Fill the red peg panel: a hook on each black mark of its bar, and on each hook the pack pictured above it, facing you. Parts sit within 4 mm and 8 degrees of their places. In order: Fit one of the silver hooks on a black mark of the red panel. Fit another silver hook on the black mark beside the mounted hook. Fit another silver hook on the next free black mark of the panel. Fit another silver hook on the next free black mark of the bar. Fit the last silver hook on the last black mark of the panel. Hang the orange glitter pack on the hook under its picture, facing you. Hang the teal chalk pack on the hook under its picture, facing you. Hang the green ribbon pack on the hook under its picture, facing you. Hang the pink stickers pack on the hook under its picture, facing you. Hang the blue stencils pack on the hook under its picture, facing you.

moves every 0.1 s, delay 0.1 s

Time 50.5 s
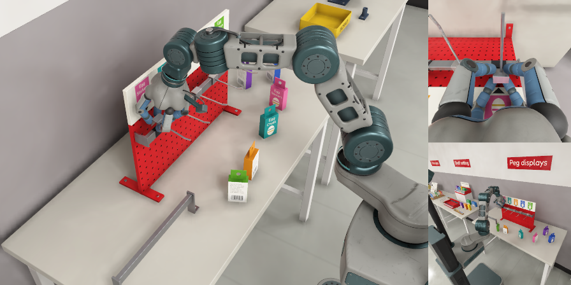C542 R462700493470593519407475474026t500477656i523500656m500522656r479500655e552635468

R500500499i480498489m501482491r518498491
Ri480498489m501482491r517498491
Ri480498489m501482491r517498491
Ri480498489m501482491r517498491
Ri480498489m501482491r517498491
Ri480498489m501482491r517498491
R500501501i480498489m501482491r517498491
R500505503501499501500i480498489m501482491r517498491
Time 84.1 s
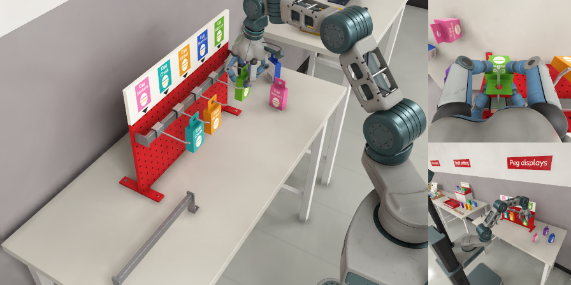C542 R521718567487599508404490475041t500469656i530500657m500529657r471500657e578644509

Ri489499495m502491496r510499496
Ri488499495m502491496r510499496
Ri489499496m502491497r509499496
Rt500504499i491499497m501493498r507499498
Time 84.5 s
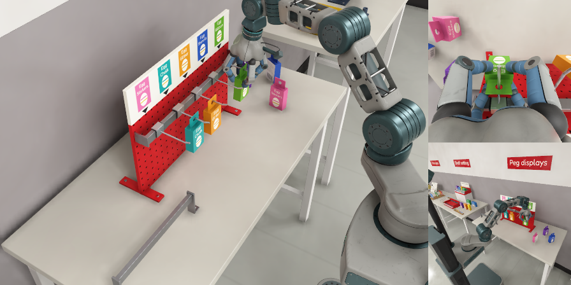C542 R521718568487599508404489475041t500469656i530500657m500529656r471500657e577645509

Rt500501499i497500499m500498499r502500499
Rt500499500i501500500m500501500r499500500
Rt500497500i503500500m500503500r497500500
Rt500495500i505500500m500505500r495500500
Rt500489500i511500500m500512500r486500500
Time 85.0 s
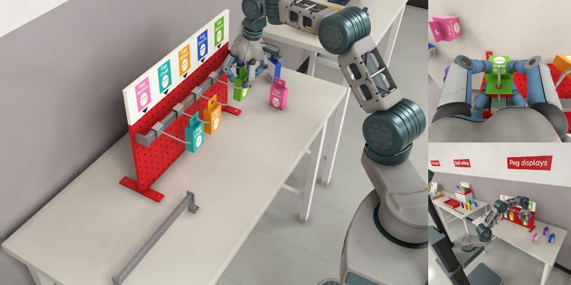C542 R521718568487599508404489475046t500466657i533500657m500532657r469500657e577644509

Rt500490501i510500500r485500500
R500500501t500495501i506500501r485500500
Rm500504501r488500500
Rt500501500m500503501r489500500
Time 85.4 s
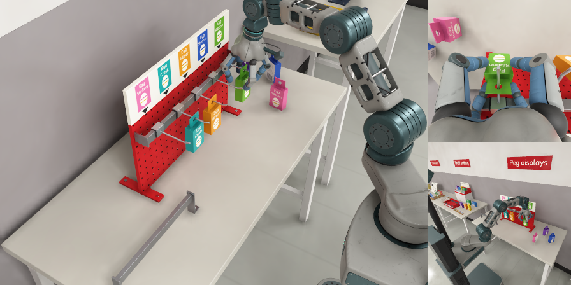C542 R521718567487599509404489475066t500457657i542500657m500542657r460500657e578644509

R499500502m500501501r489500501
R500500501500499501500m500499500
R501500501500499502500
R501498501501500503500
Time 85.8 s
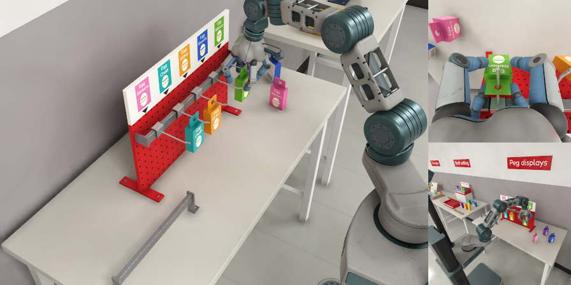C542 R521718567485598509404488475067t500457657i542500658m500543658r455500657e579643508

R501496500502500504500
R501487500502500505500r497500500
R502479500502500505500r503500500
R501474499502500504500r507500500
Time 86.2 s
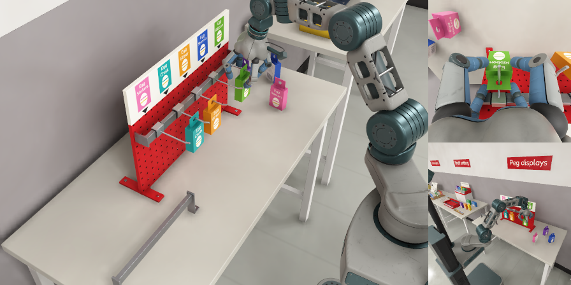C542 R522714567479597513405483475066t500457657i542500658m500543658r450500658e582641507

R501473499502500504500r507500500e512494495
R505476500501502503500r505500500
R511480502500506502500
R514488513497516500500
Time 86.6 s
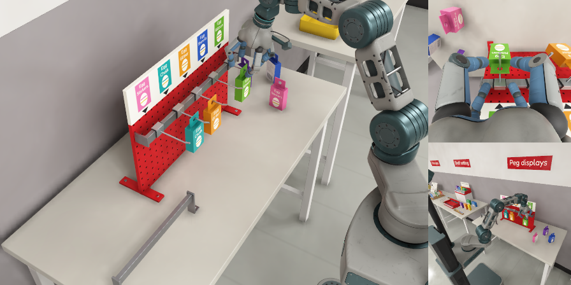C542 R523703567475595516405479476066t500457657i542500658m500543658r457500658e587637504

R517496525494527499500
R520503532492534499500
R522508532492537498500
R524515527494538498500
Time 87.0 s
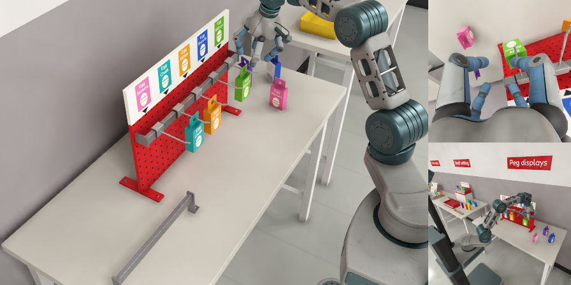C542 R531702578482597516404480518066t500457657i542500658m500543658r457500658e586640508

R523522521496539498500
R524528516497539498500
R524532513498539497500
R524535512498538497500
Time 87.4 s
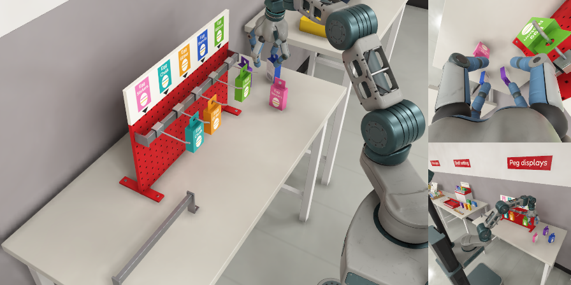C542 R542712586494599515430485569066t500457657i542500658m500543658r457500658e582645514

R524534511499537497500
R522530510499534497500
R518525508499529498500
R512518506499520498500
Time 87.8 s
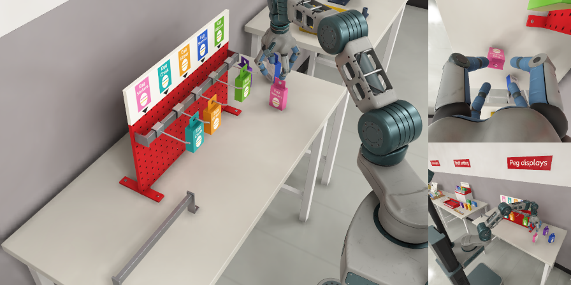C542 R552726591506599512474489596066t500457657i542500658m500543658r457500658e579651518

R508511504500512499500
R503505502500506499500
R502502500
R500501500500501500500
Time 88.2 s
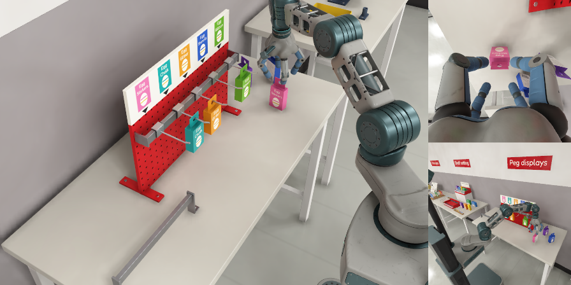C542 R555730593509599510491490599066t500457657i542500658m500543658r457500658e577655521

hold
hold
hold
R500510500e505503502
R500521500
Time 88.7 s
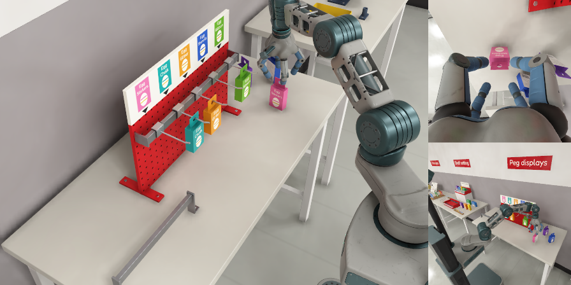C542 R555731593509599510491490599066t500457657i542500658m500543658r457500658e577655521

R501530501
R500533501
R500529500
R500520500t500505500i494500500m500495500r505500500
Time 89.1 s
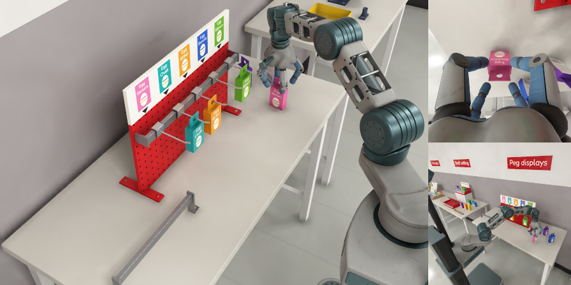C542 R555742593509599510491490599066t500457657i542500658m500543658r457500658e578659523

R500509500
Rt500505500i494500500m500495500r505500500
R500500500t500505500i494500500m500495500r505500500
Rt500505500i494500500m500495500r505500500
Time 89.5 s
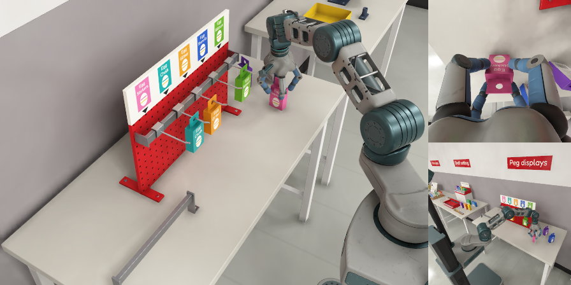C542 R555747593509599510491490599057t500462657i537500658m500538657r462500658e578660524

Rt500505500i494500500m500495500r505500500
Rt500505500i494500499m500495500r505500500
Rt500505500i494500499m500495500r505500500
Rt500501500i497500499m500498499r502500499
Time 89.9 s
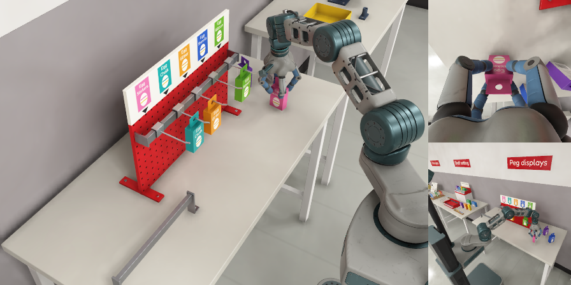C542 R555748593509599510491490599045t500469657i531500658m500533658r467500658e578660524

Rt500503498i493500497m500494497r506500497
Rt500506497i489500495m500489495r511500495
Rt500507497i487500495m500487495r513500495
R500498500m500488496r511500496
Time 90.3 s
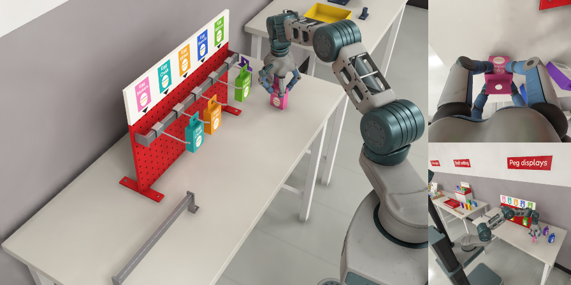C542 R555748593509599510491490599042t500470657i529500657m500531657r469500657e578660524

R500488499
R501476496500499500500
R506469484500494500500
R511468470499488500500
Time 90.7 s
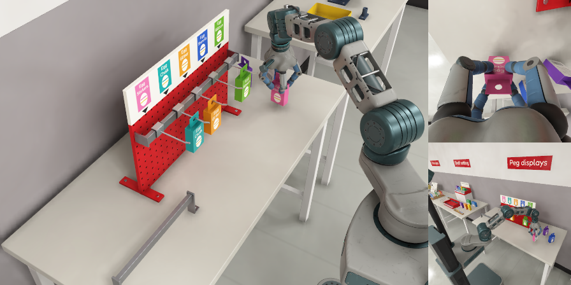C542 R556741592509599511490490599041t500470656i529500657m500531657r470500656e579658523

R514467459498483500500
R512468451497480500500
R504473445497479500500
R494480443498478499500e520473461
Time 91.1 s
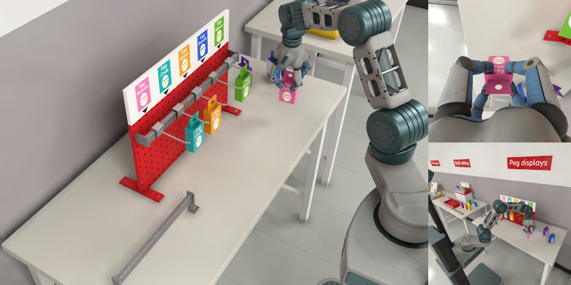C542 R561727573506599511465492593041t500470656i529500657m500531657r470500656e588640510

R482488443498478499500
R474495444498479500500
R468499446498480500500
R467500446498480500500
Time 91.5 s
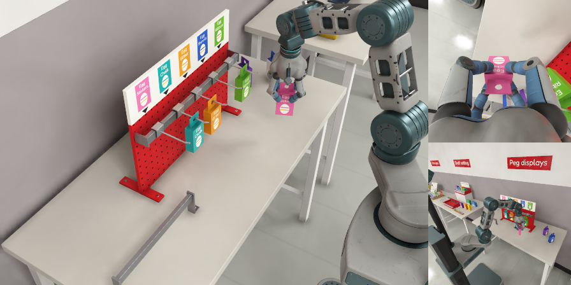C542 R552723549502599511437493577041t500470656i529500657m500531657r470500656e594630494

R467500447498480500500
R467500447499480500500
R467500446499480500500
R468500446499480500500
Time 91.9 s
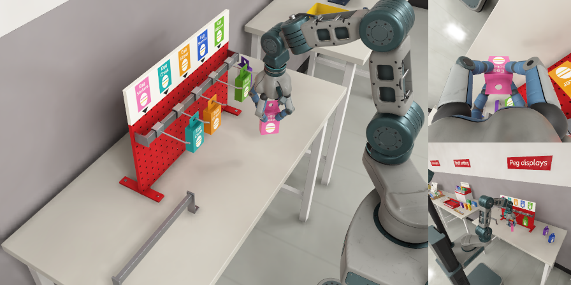C542 R538723526500599510417494555041t500470656i529500657m500531657r470500656e592627484

R468500447499480500500
R467500447498480500500
R467499447498480500500
R467499448499480501500
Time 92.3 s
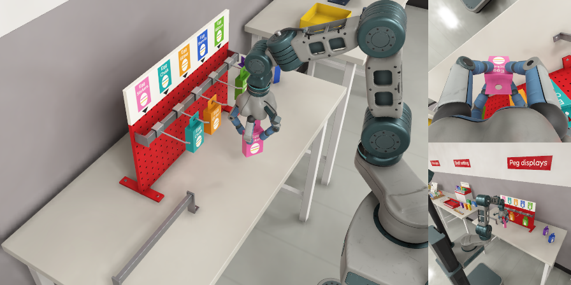C542 R524723503497600508404495528041t500470656i529500657m500531657r470500656e588626477

R465497450499479501500
R461495454499479500500e476505490
R455489462500480501500
R452485472500481501500
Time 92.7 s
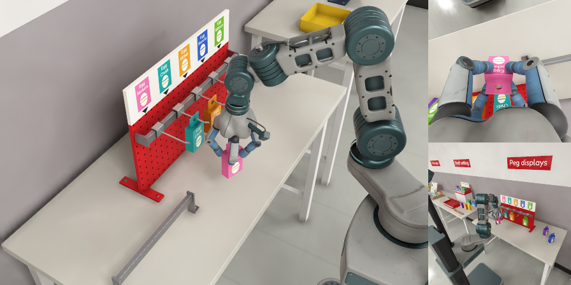C542 R508721482494600506400494498041t500470656i529500657m500531657r470500656e579627472

R454485484500484501500
R459488494500488501500
R471493503
R481497507
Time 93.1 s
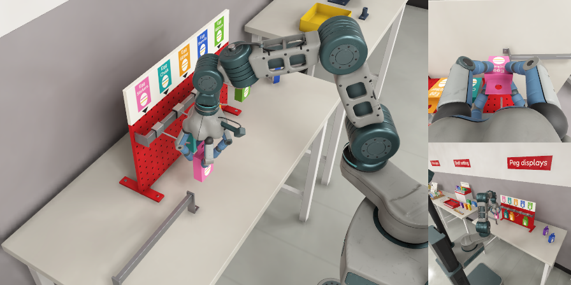C542 R489716476492600505403493477041t500470656i529500657m500531657r470500656e565630468

R490499507
R495500504
hold
hold
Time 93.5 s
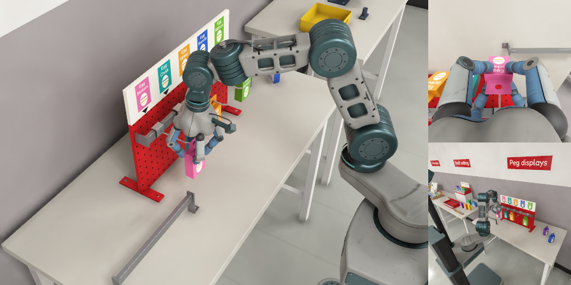C542 R485715479492600505403493477041t500470656i529500657m500531657r470500656e560632469

hold
R495501500500499500500
R489503501500498500500
R487505502501498502500
R488504504502499504500
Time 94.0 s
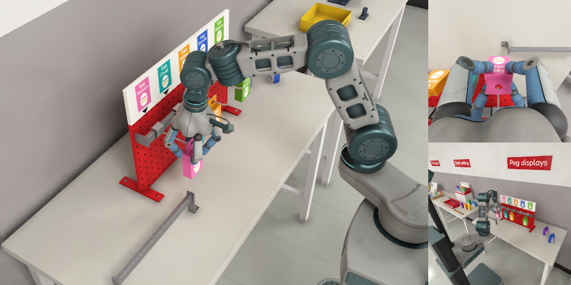C542 R483716479492600505403493475041t500470656i529500657m500531657r470500656e558633469

R489503506503500504500
R488503507503500504500
R486502508502500504500
R486499509502500503500
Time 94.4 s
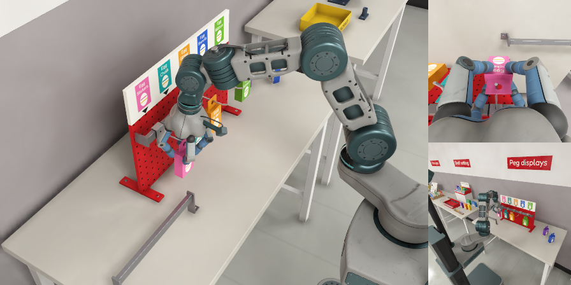C542 R477718481486599508404489474041t500470656i529500657m500531657r470500656e555634468

R486499509501500502500
R487500508501500502500
R491502506
R495503503
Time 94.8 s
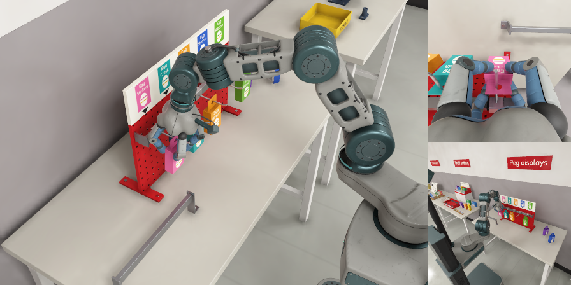C542 R471718485483598510404486474041t500470656i529500657m500531657r470500656e552636469

hold
Ri488499495m501490496r509499497
hold
hold
R501499501i488499496m501490497
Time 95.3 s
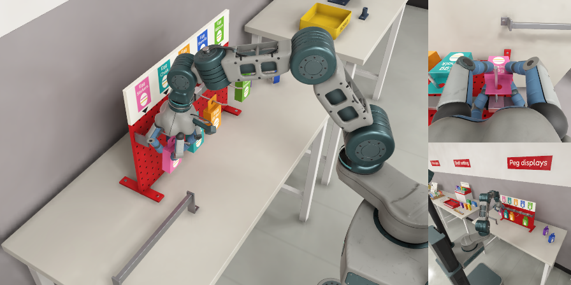C542 R470718486482598510405485474041t500470656i528500657m500531657r470500656e551637469

R503498502
R504498504500501499500
R503498504i488499495m501489496r509499497
R502499504
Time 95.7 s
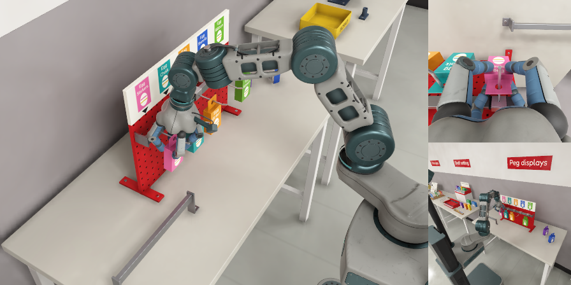C542 R471718487483598510404486475041t500470656i528500657m500531657r470500656e551637469

R502499503
Rt500506498i488499495m501489496r509499497
R500500500i488499495m501489496r509499497
R499501499i488499495m501489496r509499497
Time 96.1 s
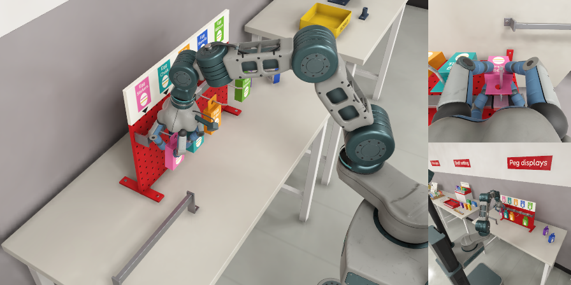C542 R472717488483598510404486475041t500470656i528500657m500531657r470500656e552636470

R498501497i488499495m501489496r509499497
R498501497i488499495m501489496r509499497
R499502498i488499495m501489496r509499497
Ri488499495m501489496r509499497
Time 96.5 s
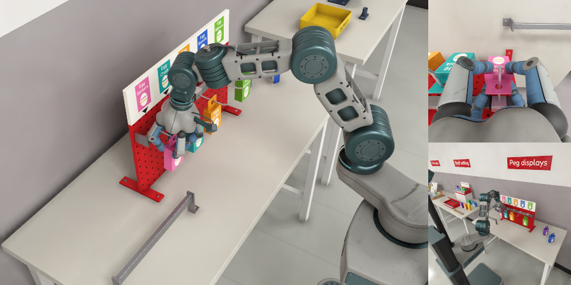C542 R471718487483598510404486475041t500470656i528500657m500531657r470500656e551637470

Ri488499495m501489496r509499497
Ri488499495m501489496r509499497
Ri488499495m501489496r509499497
Rt500505498i491499496m501492497r507499498
Rt500502499i497500499m500497499r502500499
Rt500499500i501500500m500501500r499500500
Rt500497500i503500500m500503500r497500500
Rt500495500i505500500m500505500r495500500
Rt500488501i514500500m500511500r488500500
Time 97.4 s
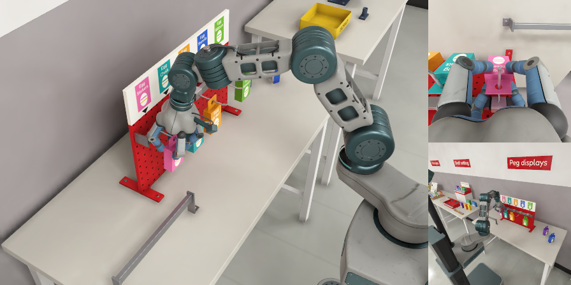C542 R471718487483598510404486475045t500469656i530500657m500533657r468500657e551637469

Rt500489501i514500500m500513500
Rt500494501i508500500m500513501r494500501
Ri502500500m500511500
Ri499500500m500510501
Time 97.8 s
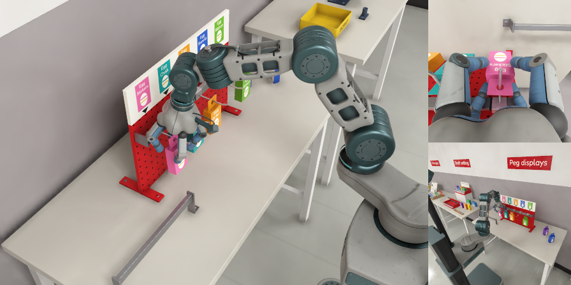C542 R472718487483598510404486474064t500457657i543500658m500541657r458500657e552637470

R498500500
R498500500
R499500500
R500500500500501500500
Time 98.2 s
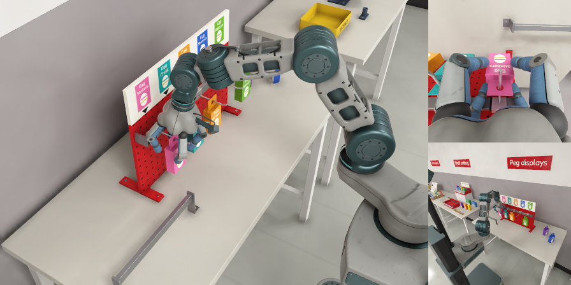C542 R472718486482598510405486474068t500458658i543500658m500545657r457500658e552636470

R500500499501501501500m500504500
R501498499501500502500m500502500
R502495499501500502500
R502486500502501502500m500496500
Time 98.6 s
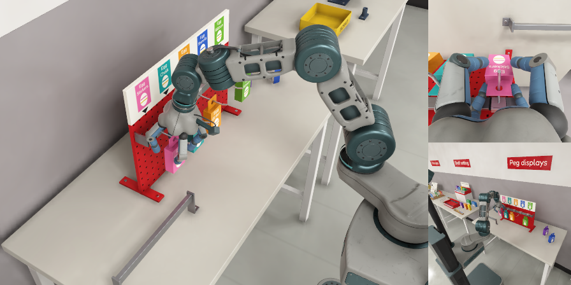C542 R472718486480597511405484474072t500458658i543500658m500549658r457500658e553635469

R501478500502501502500m500494500
R501474499502500503500
R502474499502500504500
R505476497502500503500
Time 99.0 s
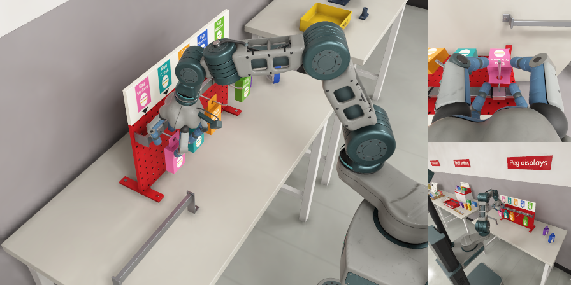C542 R472710486477596514405481474068t500458658i543500658m500544658r457500658e557633468

R509480493501500502500m500499500
R519486487
R530490482
R537493479
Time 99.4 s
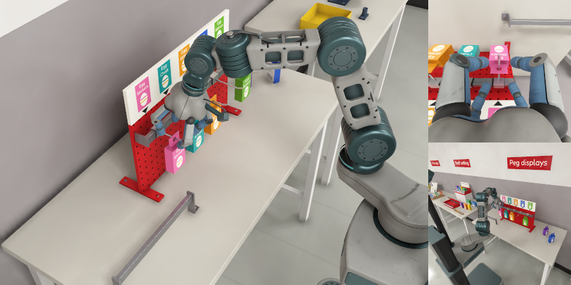C542 R477701483473595516406478474066t500458658i543500658m500543658r457500658e565629466

R537494478
R535495479
R531495480
R524496485
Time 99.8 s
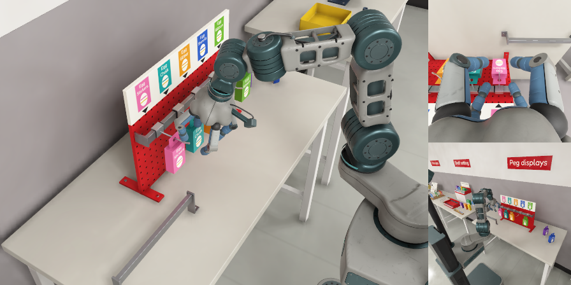C542 R492699474473595516406477474066t500458658i543500658m500543658r457500658e580625465

R516498490500500499500
R507499495
R502500498
hold
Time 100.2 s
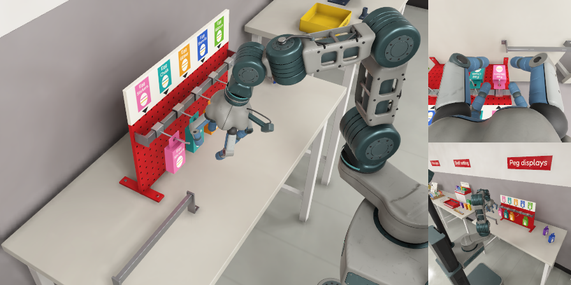C542 R500697469473595516406478474066t500458658i543500658m500543658r457500658e587624465

hold
B500500499
B500500492
B500500479
R500500501 B500500464
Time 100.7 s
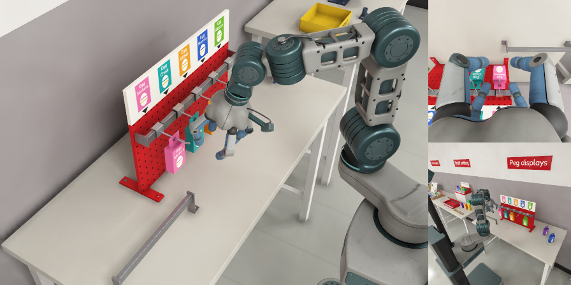C542 R500697470474595516406478475066t500458658i543500658m500543658r457500658e587624465

B500500451
R501500502500501500500 B500500441
B500500433
B500500429
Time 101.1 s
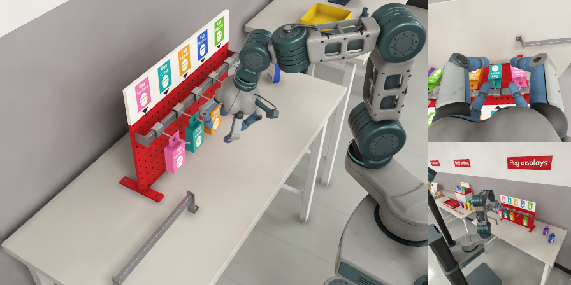C542 R508697488476595520403478488066t500458658i543500658m500543658r457500658e593624471

B500500429
B500500431
B500500437
B500500445
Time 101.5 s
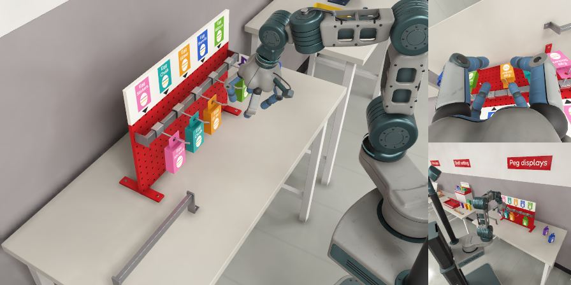C542 R525697512481595525403478510066t500458658i543500658m500543658r457500658e604624477

B500500456
R499500499 B500500469
B500500484
R498500499 B501500494
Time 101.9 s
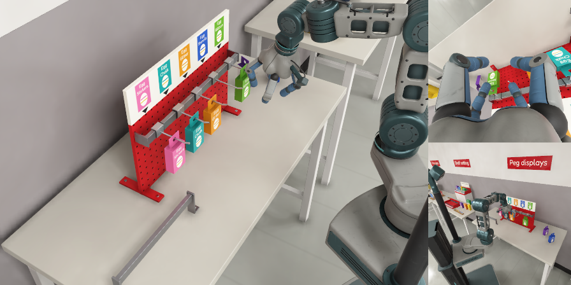C542 R538697526485595527405478524066t500458658i543500658m500543658r457500658e612624480

R499500499 B505500491
B510500480
B516500466
R501500502 B521499456
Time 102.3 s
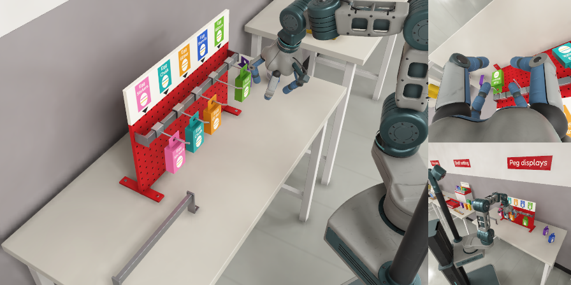C542 R540697531486595528406478527066t500458658i543500658m500543658r457500658e613624482

B525499446
B528498440
B531498434
B534498429
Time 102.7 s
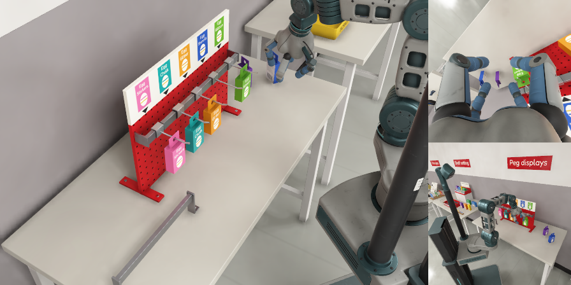C542 R554697553491595530412478542066t500458658i543500658m500543658r457500658e617624494

R501500500 B536497426
B536497424
B536497425
B535497428
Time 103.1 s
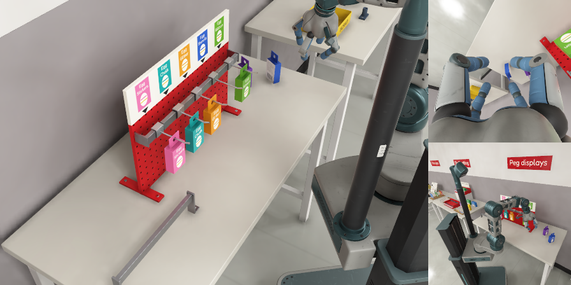C542 R579698581498595531424478561066t500458658i543500658m500543658r457500658e627624508

B534498430
B531498436
B528498441
B524498449
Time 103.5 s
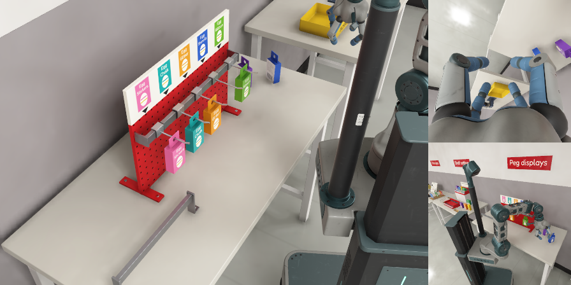C542 R608698602504595531439478576066t500458658i543500658m500543658r457500658e639624520

B520499459
R499500500 B515499470
B510499479
B505499489
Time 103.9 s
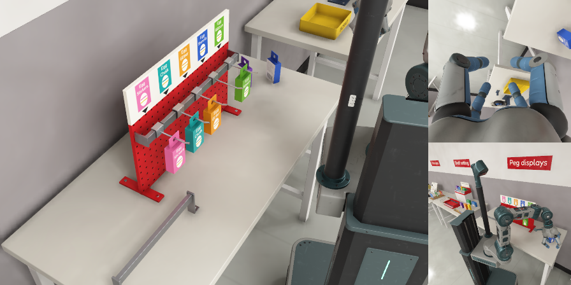C542 R628698611508595530449478583066t500458658i543500658m500543658r457500658e648624526

R498499499
hold
hold
hold
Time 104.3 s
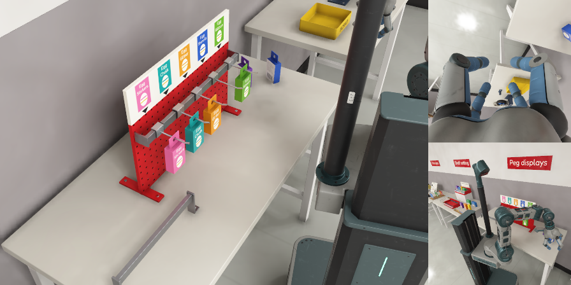C542 R630697612509595530451478584066t500458658i543500658m500543658r457500658e649624527

R492504503499493499500 B500500500
R482508506497484498500
R471513509495474497500
R464516512494467496500
